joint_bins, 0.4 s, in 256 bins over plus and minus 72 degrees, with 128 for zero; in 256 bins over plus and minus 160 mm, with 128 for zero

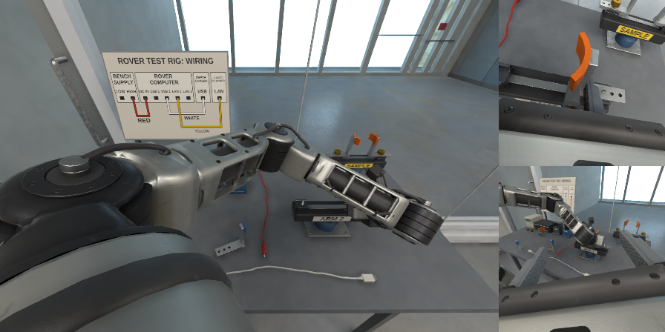R joints 17 54 -1 112 -47 66 -68, 400 -184 1150, 16 99 -7, 97 -14 20, 110. L joints 75 20 -99 86 30 -106 -59, 548 186 924, 50 65 -58, 79 -61 0, 7. Torso joints 441. Base. Head 52 38. Camera 93 68 1327, 49 62 -62, 79 -62 0

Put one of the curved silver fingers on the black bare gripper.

128 128 128 128 128 128 128 255 127 128 128 128 127 128 129 1 128 128 128 128 128 128
